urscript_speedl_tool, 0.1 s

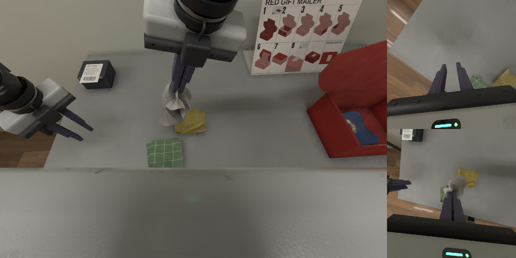R -35 257 244, -25 95 19, 97 24 8, 2. L -336 421 214, 3 100 8, 59 -8 81, 28. Base. Head 0 62. Camera 565, 0 88 47, 100 0 0

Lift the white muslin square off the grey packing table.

speedl(in_tool([0.018, -0.003, -0.013, 0.05, -0.07, -0.32]), a=5) # right
rq_move(255) # right
speedl(in_tool([-0.043, 0.050, -0.014, -0.19, -0.59, -0.22]), a=5) # left
rq_move(193) # left
set_base([0.000, 0.000, 0.00])
set_head([0.00, 0.00])
